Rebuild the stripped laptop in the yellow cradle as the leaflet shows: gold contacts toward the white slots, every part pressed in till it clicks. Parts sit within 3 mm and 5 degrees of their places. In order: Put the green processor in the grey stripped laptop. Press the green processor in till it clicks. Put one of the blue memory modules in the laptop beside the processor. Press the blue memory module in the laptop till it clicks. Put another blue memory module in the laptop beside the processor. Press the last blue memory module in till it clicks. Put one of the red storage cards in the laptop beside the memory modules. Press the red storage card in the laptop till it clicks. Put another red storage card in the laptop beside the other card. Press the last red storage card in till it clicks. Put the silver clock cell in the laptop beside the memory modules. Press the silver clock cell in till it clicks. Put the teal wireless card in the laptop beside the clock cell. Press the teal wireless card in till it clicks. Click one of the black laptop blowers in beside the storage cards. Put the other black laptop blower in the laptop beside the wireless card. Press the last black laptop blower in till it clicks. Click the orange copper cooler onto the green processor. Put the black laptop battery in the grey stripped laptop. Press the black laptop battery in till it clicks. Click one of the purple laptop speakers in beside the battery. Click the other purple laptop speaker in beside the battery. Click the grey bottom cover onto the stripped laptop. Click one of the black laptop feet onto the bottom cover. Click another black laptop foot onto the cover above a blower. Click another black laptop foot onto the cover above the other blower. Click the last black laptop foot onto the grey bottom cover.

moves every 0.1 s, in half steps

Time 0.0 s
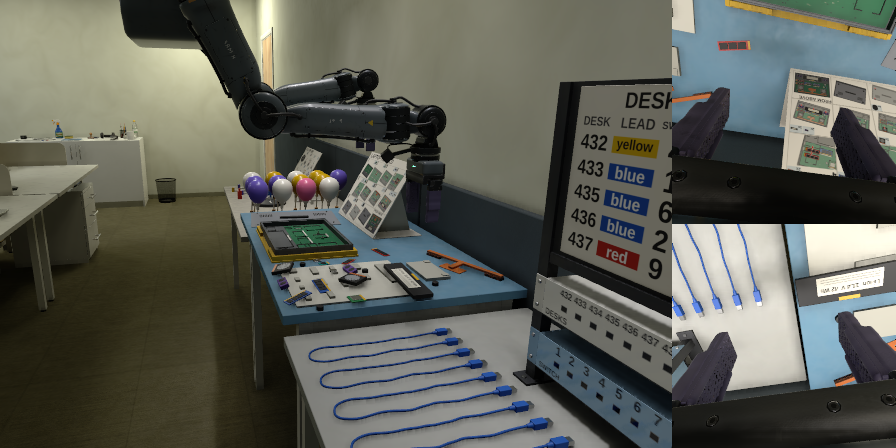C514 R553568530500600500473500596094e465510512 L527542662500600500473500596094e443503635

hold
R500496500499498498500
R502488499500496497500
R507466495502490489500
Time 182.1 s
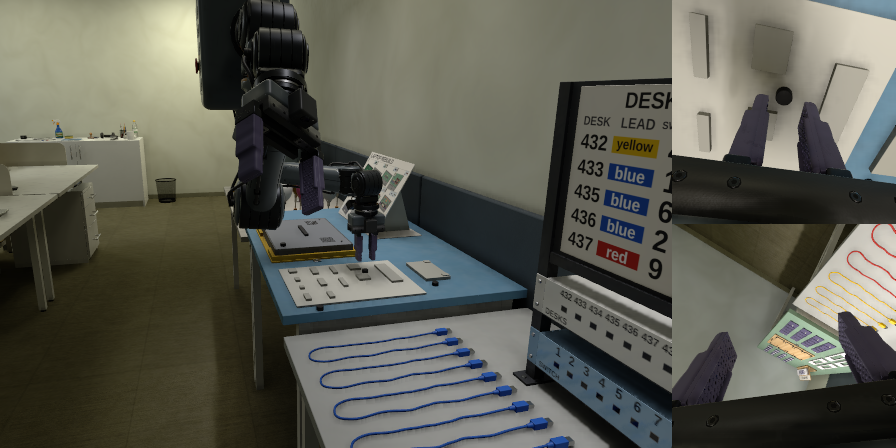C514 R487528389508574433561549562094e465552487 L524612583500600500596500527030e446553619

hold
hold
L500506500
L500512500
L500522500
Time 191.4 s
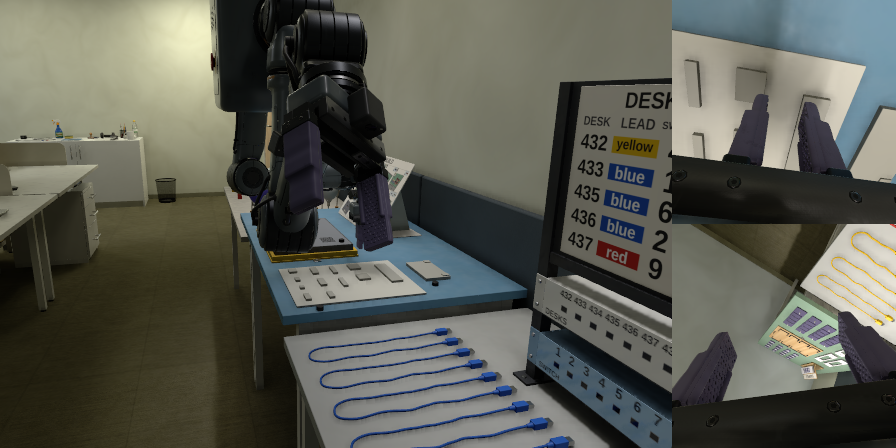C514 R504528353508574433561549562094e482552451 L526607595500600500597500526030e445553574

hold
hold
hold
L506500495500494500500
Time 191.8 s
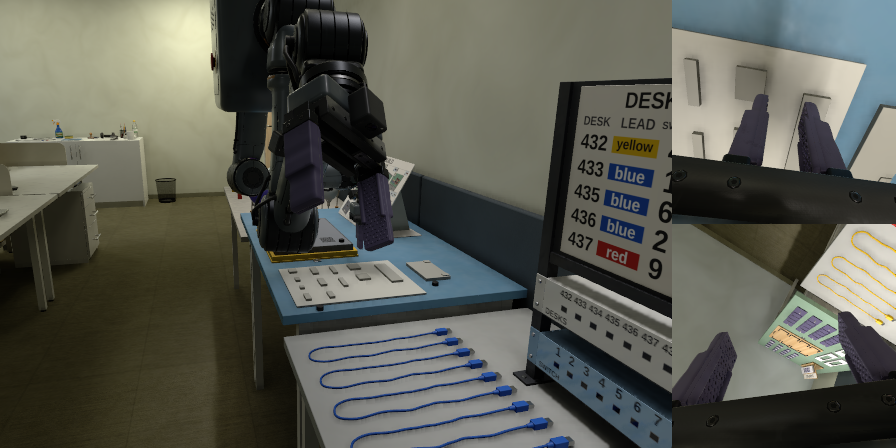C514 R505528353508574433561549562094e482552451 L526607595500600500597500526030e445552574

L515502489500484500500
L537502473500462500500
L563502457500440500500
L582504443500420500500
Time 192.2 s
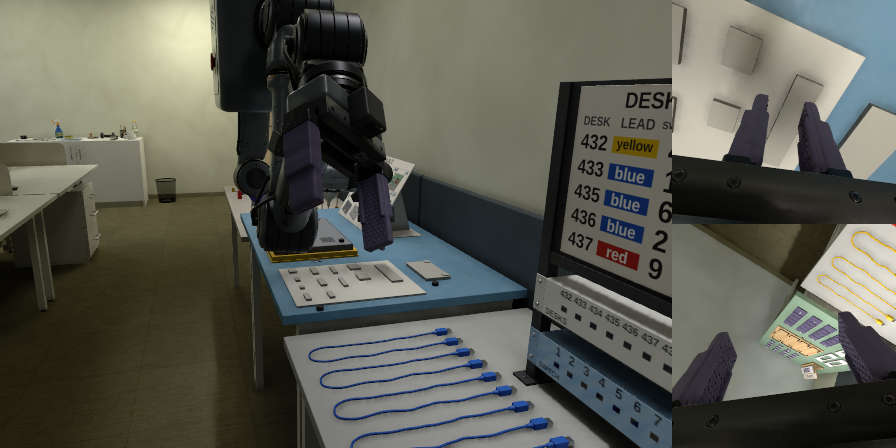C514 R504528353508574433561549562094e482552451 L534608589500600500585500552030e449554579

L592504436499408498500
L596504431499402498500
L597504430500402500500
L596502431500404500500
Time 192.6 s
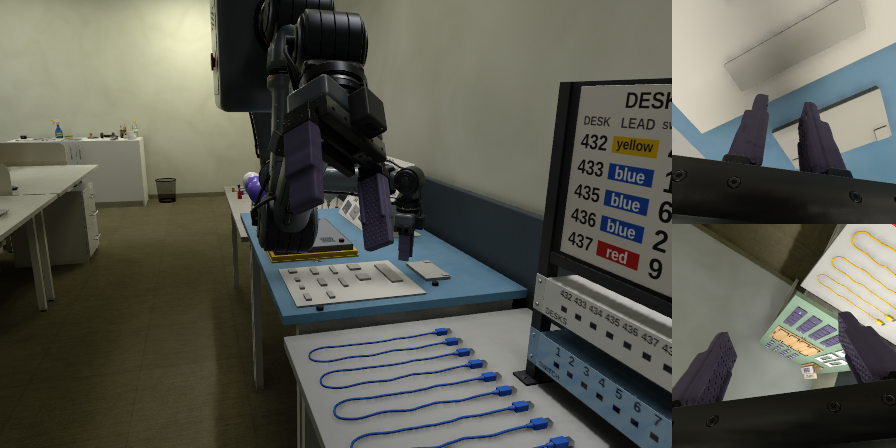C514 R504528353508574433561549562094e482552451 L555609574499600500529500596030e467553585

L589504436499410498500
L567514449499430498500
L547522466500454497500
L524520482500476497500
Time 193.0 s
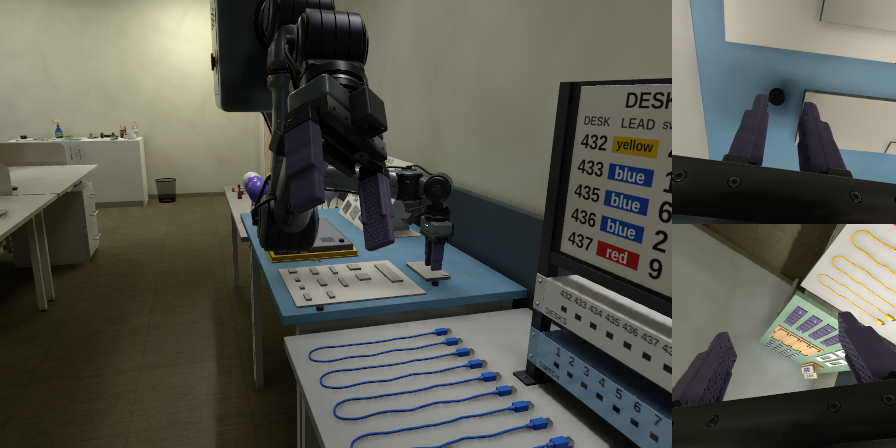C514 R505528353508574433561549562094e482552451 L570612563500600500476499597030e482549583

L508514494499492498500
L500508497
hold
L500500500500500500500
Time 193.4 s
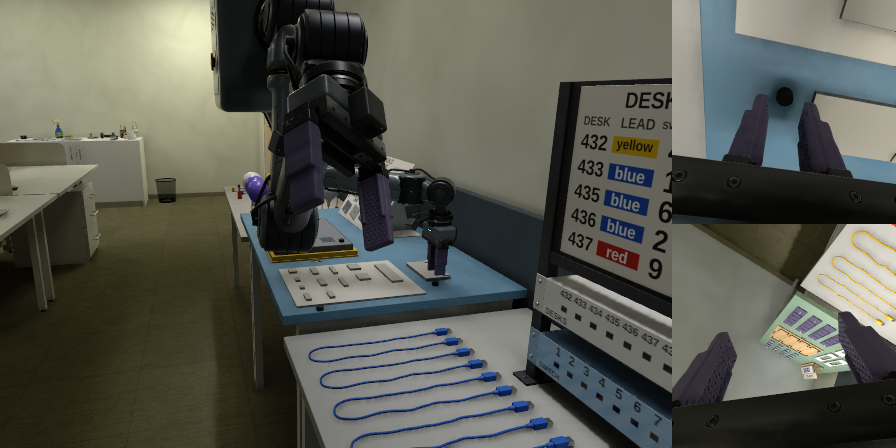C514 R505528353508574433561549562094e482552451 L571614562500600500472500596030e483549582

hold
hold
L500506500
L500512500
L500522500
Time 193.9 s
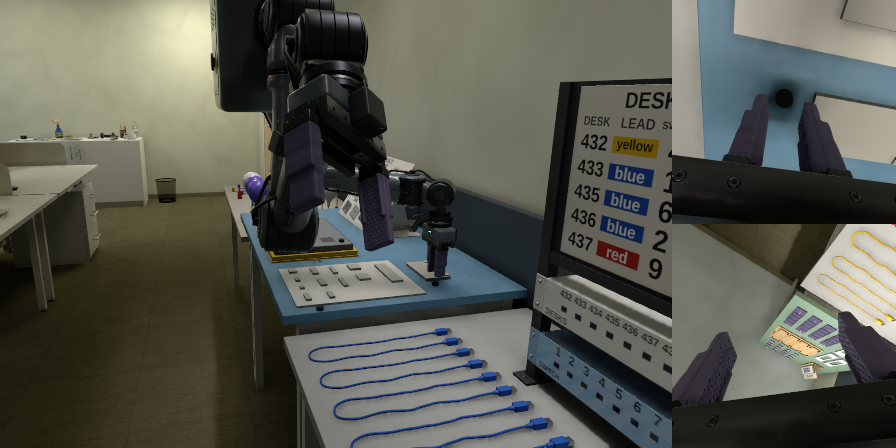C514 R505528353508574433561549562094e482552451 L571615562500600500472500596030e483549582

L500530500
L500532500
L500526500
L500516500
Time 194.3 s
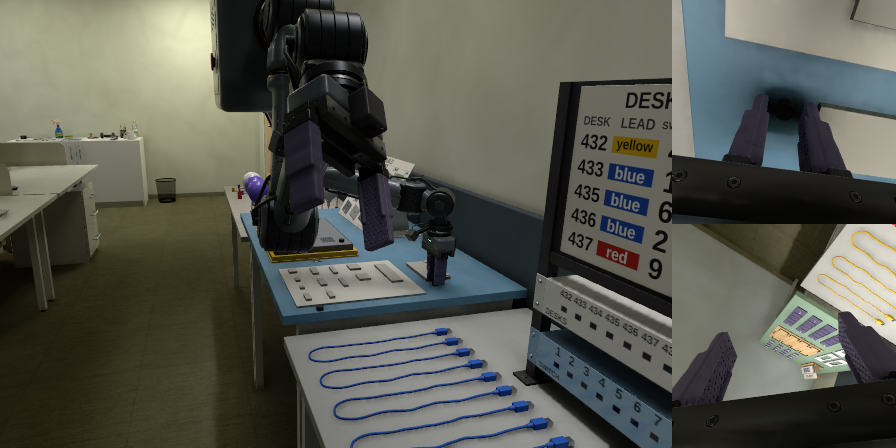C514 R505528353508574433561549562094e482552451 L571622563500600500472500596030e485548582

L500508500
L500504500
hold
hold
L500500500501500502484
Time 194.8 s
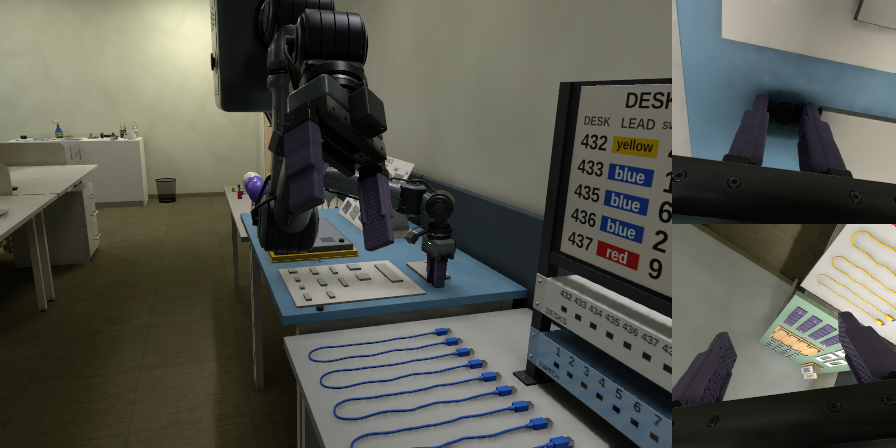C514 R505528353508574433561549562094e482552451 L571623563500600500472500596030e485548582

hold
hold
hold
hold
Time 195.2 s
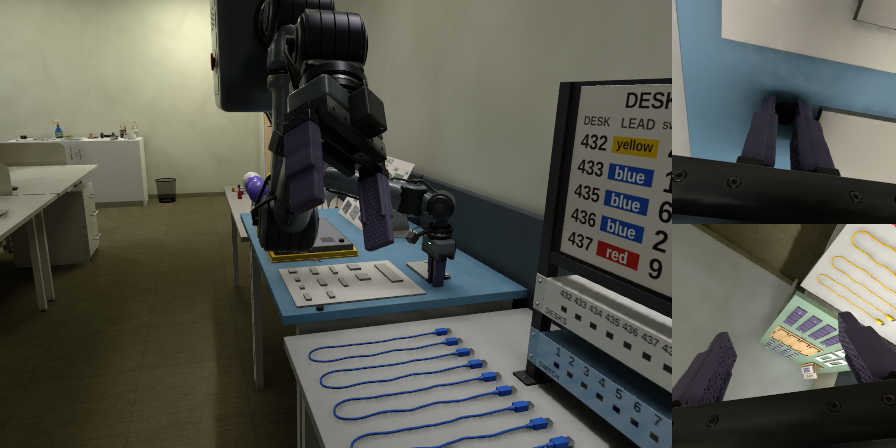C514 R505528353508574433561549562094e482552451 L571623563499600501472499596017e485548582

L500500500
hold
L500500500500500500495
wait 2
L496492505
L490480517
L476460539
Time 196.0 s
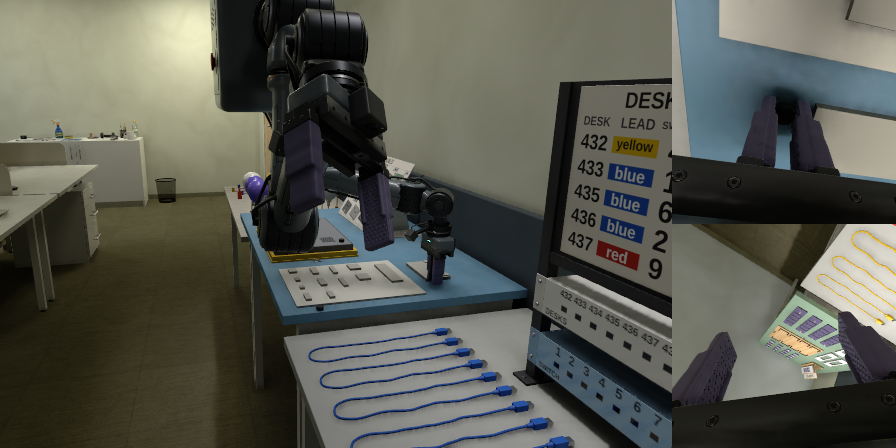C514 R505528353508574433561549562094e482552451 L570621564500600501472499596017e483549583

L462440564
L450434585
L441440596500500500500
L438462602
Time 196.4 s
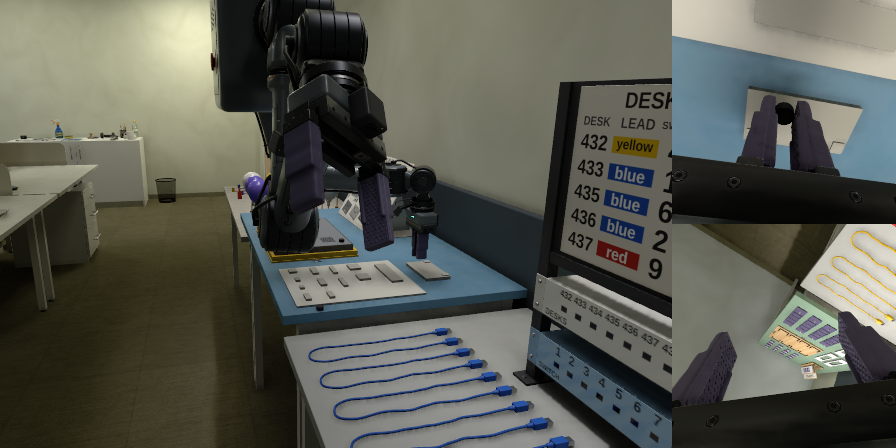C514 R505528353508574433561549562094e483552451 L560607581501600500472500596017e470553587

L436484606
L438496606
L439498603
L439500603
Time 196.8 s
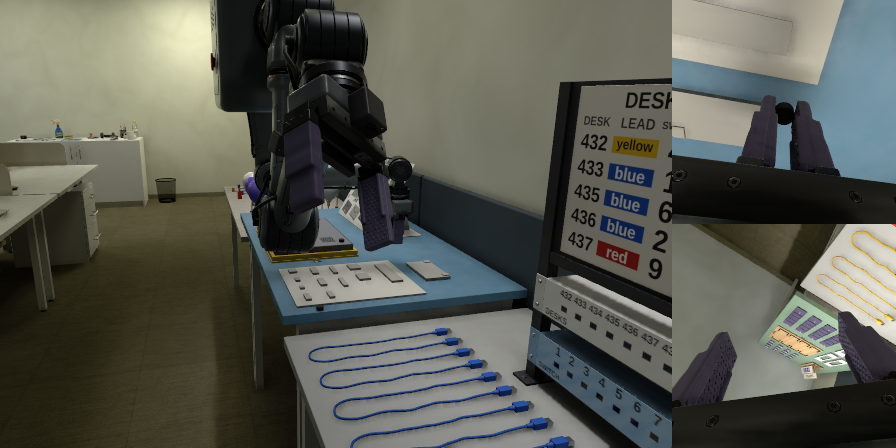C514 R505528353508574433561549562094e483552451 L547605604500600500472500596017e458554587

L439500603
L439500603
L439500603
L439500603
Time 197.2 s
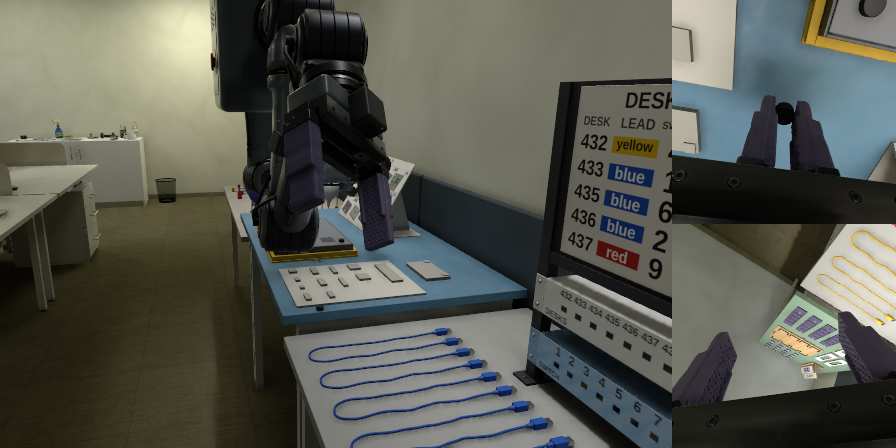C514 R505528353508574433561549562094e483552451 L533605627500600500472500596017e454554584

L440500602
L440500602
L439500603
L439500603
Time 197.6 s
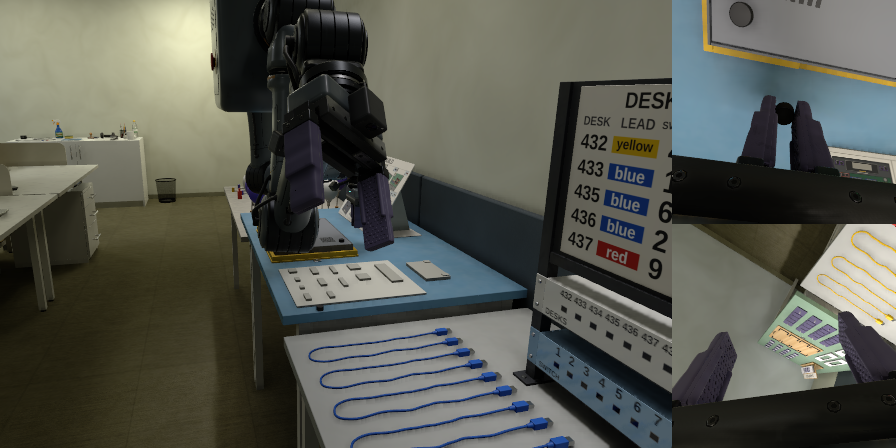C514 R505528353508574433561549562094e483552451 L520605650500600500472500596017e457554586

L439500603
L439500603501502502500
L440498605
L440498605
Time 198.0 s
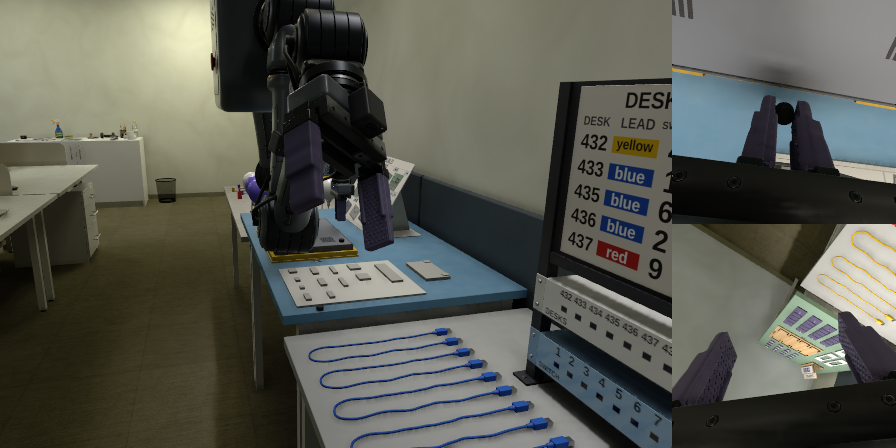C514 R505528353508574433561549562094e482552451 L506605673500600500473500596017e462554595

L440500602
L439500600
L443498595
L454500577
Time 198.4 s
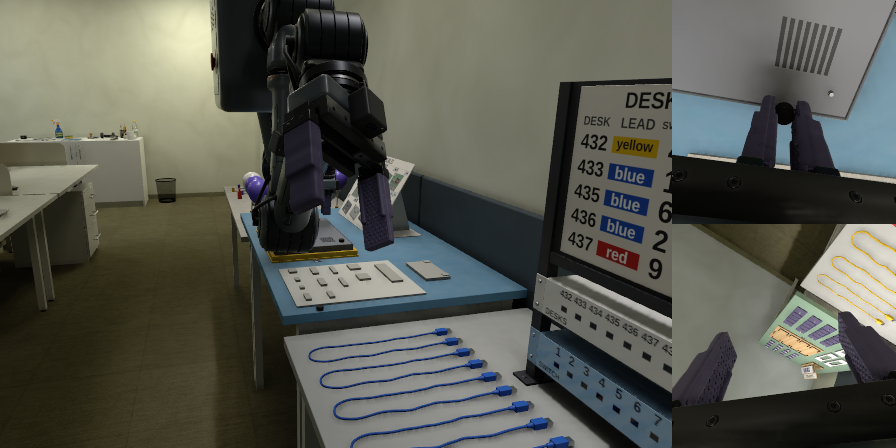C514 R505528353508574433561549562094e482552451 L493605695500600500473500596017e463551611

L466502556
L481506531
L494508512
hold
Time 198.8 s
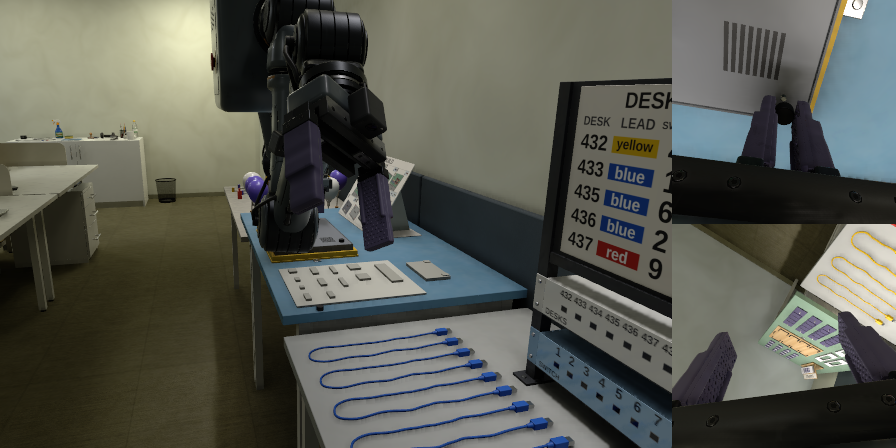C514 R504528353508574433561549562094e482552451 L488606703500600500473500596017e462548618

L500502500
hold
hold
L500502500500500500490
L499506498
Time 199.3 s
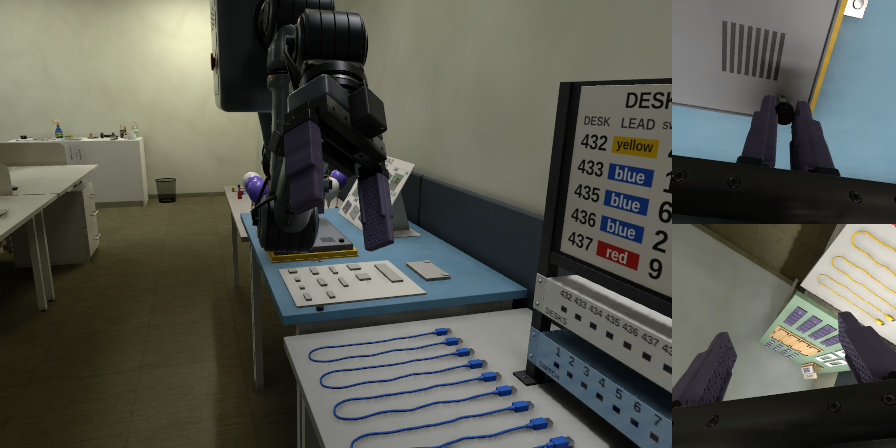C514 R505528353508574433561549562094e482552451 L488607703500600500473500596017e462548618

L499512498
L500518497
L500520500
L500518500
